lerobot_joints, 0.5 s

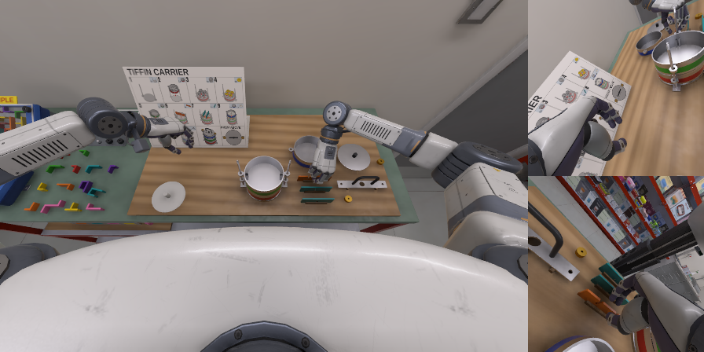R joints 57 43 -77 91 101 -99 -136, 415 -195 66, 0 21 -98, -100 1 1, 19, tips 15 30 124, 24 64 125, 6 64 125, -10 40 66, -22 39 60. L joints 58 77 -73 119 80 -44 -4, 467 272 163, 0 -1 -100, -71 70 0, 26, tips 15 -27 124, 24 -67 125, 6 -67 125, -10 -40 66, -21 -39 59. Torso joints 807. Base. Head 0 63. Camera 113 0 648, 45 0 -89, 0 -100 0
{"right_j1.pos": 57.5, "right_j2.pos": 42.6, "right_j3.pos": -77.1, "right_j4.pos": 90.8, "right_j5.pos": 100.9, "right_j6.pos": -98.9, "right_j7.pos": -136.3, "right_grip.pos": 20, "right_thumb_x.pos": 15.0, "right_thumb_y.pos": 29.8, "right_thumb_z.pos": 124.5, "right_index_x.pos": 23.6, "right_index_y.pos": 63.7, "right_index_z.pos": 125.4, "right_middle_x.pos": 6.4, "right_middle_y.pos": 63.7, "right_middle_z.pos": 125.4, "right_ring_x.pos": -10.0, "right_ring_y.pos": 39.9, "right_ring_z.pos": 66.2, "right_little_x.pos": -21.7, "right_little_y.pos": 39.2, "right_little_z.pos": 59.8, "left_j1.pos": 58.1, "left_j2.pos": 76.8, "left_j3.pos": -72.7, "left_j4.pos": 118.6, "left_j5.pos": 79.9, "left_j6.pos": -44.2, "left_j7.pos": -4.0, "left_grip.pos": 27, "left_thumb_x.pos": 14.5, "left_thumb_y.pos": -26.5, "left_thumb_z.pos": 124.5, "left_index_x.pos": 23.6, "left_index_y.pos": -67.2, "left_index_z.pos": 124.9, "left_middle_x.pos": 5.8, "left_middle_y.pos": -67.4, "left_middle_z.pos": 125.3, "left_ring_x.pos": -9.6, "left_ring_y.pos": -39.8, "left_ring_z.pos": 66.1, "left_little_x.pos": -21.1, "left_little_y.pos": -38.9, "left_little_z.pos": 59.3, "t1.pos": 806.7, "forward.pos": 0.0, "left.pos": 0.0, "turn_left.pos": 0.0, "pan.pos": 0.0, "tilt.pos": 63.1}

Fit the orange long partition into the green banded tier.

{"right_j1.pos": 56.2, "right_j2.pos": 41.8, "right_j3.pos": -77.6, "right_j4.pos": 89.1, "right_j5.pos": 99.7, "right_j6.pos": -97.8, "right_j7.pos": -137.5, "right_grip.pos": 1, "right_thumb_x.pos": 15.1, "right_thumb_y.pos": 39.2, "right_thumb_z.pos": 124.5, "right_index_x.pos": 23.6, "right_index_y.pos": 54.2, "right_index_z.pos": 125.5, "right_middle_x.pos": 6.5, "right_middle_y.pos": 53.6, "right_middle_z.pos": 125.5, "right_ring_x.pos": -10.1, "right_ring_y.pos": 39.9, "right_ring_z.pos": 66.3, "right_little_x.pos": -21.5, "right_little_y.pos": 39.3, "right_little_z.pos": 59.9, "left_j1.pos": 58.1, "left_j2.pos": 76.8, "left_j3.pos": -72.7, "left_j4.pos": 118.6, "left_j5.pos": 79.9, "left_j6.pos": -44.2, "left_j7.pos": -4.0, "left_grip.pos": 27, "left_thumb_x.pos": 14.5, "left_thumb_y.pos": -26.6, "left_thumb_z.pos": 124.5, "left_index_x.pos": 23.6, "left_index_y.pos": -67.2, "left_index_z.pos": 124.9, "left_middle_x.pos": 5.8, "left_middle_y.pos": -67.3, "left_middle_z.pos": 125.3, "left_ring_x.pos": -9.6, "left_ring_y.pos": -39.8, "left_ring_z.pos": 66.1, "left_little_x.pos": -20.8, "left_little_y.pos": -39.0, "left_little_z.pos": 59.3, "t1.pos": 806.7, "forward.pos": 0.0, "left.pos": -0.1, "turn_left.pos": 0.0, "pan.pos": 0.1, "tilt.pos": 63.0}
